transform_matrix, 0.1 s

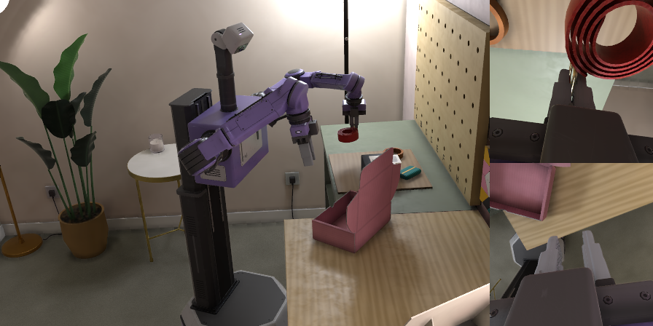R 479 -335 349, 18 2 -98, 18 -98 1, 28. L 415 425 148, -5 17 -98, -96 -27 0, 7. Base. Camera 996 -1786 1063, -41 81 -42, 91 41 -8
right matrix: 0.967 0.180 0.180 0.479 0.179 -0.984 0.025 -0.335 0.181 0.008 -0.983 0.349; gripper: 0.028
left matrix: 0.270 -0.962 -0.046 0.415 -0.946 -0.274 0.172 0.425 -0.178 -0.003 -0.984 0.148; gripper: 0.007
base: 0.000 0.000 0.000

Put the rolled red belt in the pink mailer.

right matrix: 0.967 0.180 0.180 0.479 0.178 -0.984 0.025 -0.336 0.181 0.008 -0.983 0.349
left matrix: 0.270 -0.962 -0.045 0.415 -0.947 -0.274 0.169 0.425 -0.175 -0.003 -0.984 0.148; gripper: 0.000
base: 0.000 0.000 -0.003
